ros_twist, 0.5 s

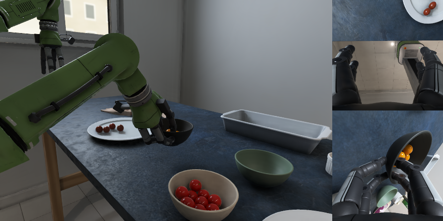R 639 -61 989, 60 10 -79, 70 41 58, 0, tips 19 -7 146, 18 7 146, -18 11 146, -18 -4 145. L 503 448 1134, -2 -2 -100, -3 -100 2, 126, tips 18 74 147, 18 -74 147, -18 -74 147, -18 74 147. Camera 299 -437 1189, 65 72 -24, 75 -67 3

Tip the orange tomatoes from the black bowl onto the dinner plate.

right_twist: {linear: {x: 0.008, y: 0.042, z: 0.014}, angular: {x: -0.28, y: -0.01, z: 0.11}}
right_gripper: {position: 0.000}
right_thumb: {thumb_x: 0.000, thumb_y: 0.000, thumb_z: 0.000}
right_index: {index_x: 0.000, index_y: 0.000, index_z: 0.000}
right_middle: {middle_x: 0.000, middle_y: 0.000, middle_z: 0.000}
right_ring: {ring_x: 0.000, ring_y: 0.000, ring_z: 0.000}
left_twist: {linear: {x: 0.000, y: 0.000, z: 0.000}, angular: {x: 0.00, y: 0.00, z: 0.00}}
left_gripper: {position: 0.126}
left_thumb: {thumb_x: 0.000, thumb_y: 0.000, thumb_z: 0.000}
left_index: {index_x: 0.000, index_y: 0.000, index_z: 0.000}
left_middle: {middle_x: 0.000, middle_y: 0.000, middle_z: 0.000}
left_ring: {ring_x: 0.000, ring_y: 0.000, ring_z: 0.000}
